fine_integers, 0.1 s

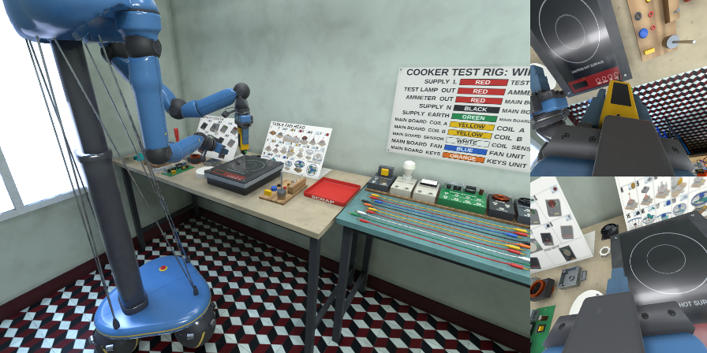R 503 27 159, 80 30 -51, 27 -95 -13, 0. L 473 -203 276, -1 1 -100, -24 -97 -1, 46. Base. Camera -229 -1269 612, 57 73 -38, 78 -62 -2
50290,2715,15940,-25215,-2605,-13890,0,47282,-20336,27587,-31075,3792,176,4625,0,0,0

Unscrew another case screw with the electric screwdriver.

50164,2814,16010,-25217,-2615,-13917,0,46442,-20665,27067,-30973,4536,171,3349,-17,8,1
